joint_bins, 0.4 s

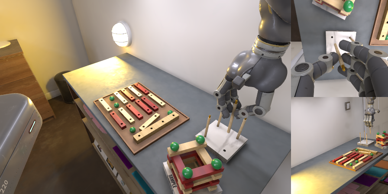R joints 7 45 21 85 -27 64 -118, 668 107 206, -5 11 -99, -42 90 12, 4, tips 0 -14 175, 30 7 176, 0 13 179, -30 7 176. Torso joints 848. Base. Camera 366 -195 531, 12 79 -60, 98 -20 -6

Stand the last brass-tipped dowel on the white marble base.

129 146 125 125 127 111 130 0 128 128 128 128 128 128 128 128 128 128 128 128 128 128 128 128
